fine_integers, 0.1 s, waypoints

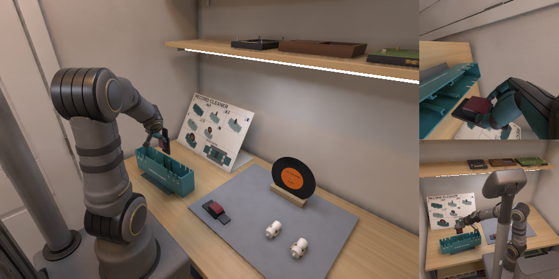R 357 322 201, 57 5 -82, -9 100 0, 19, tips 13 17 104, 12 59 105, 5 38 53. Base. Camera -15 -379 627, 59 64 -49, 74 -68 0
35722,32215,20111,-1192,25246,352,1858,1303,1703,10441,1245,5867,10538,497,3774,5264,0,0,0

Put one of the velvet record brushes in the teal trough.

35546,32490,19028,-1247,25224,381,451,1307,2722,10268,1396,4796,10264,496,3725,5333,52,-59,4
